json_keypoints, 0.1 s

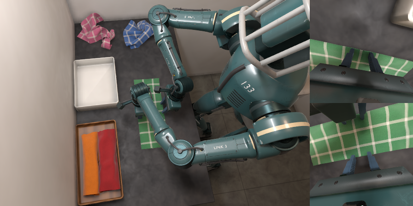R 339 -59 33, 30 0 -95, 0 -100 0, 35. L 455 -58 15, 0 0 -100, -2 -100 0, 43. Camera 511 372 1063, -12 -40 -91, -99 15 6
{"right": {"points": [303.2, -59.0, 147.8, 339.2, -31.6, 33.3, 339.0, -86.6, 33.3]}, "left": {"points": [454.6, -58.2, 134.7, 454.5, -89.1, 14.6, 455.5, -26.1, 14.9]}}

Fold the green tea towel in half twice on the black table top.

{"left": {"points": [454.5, -58.2, 129.0, 454.5, -89.1, 8.9, 455.5, -26.1, 9.2]}}
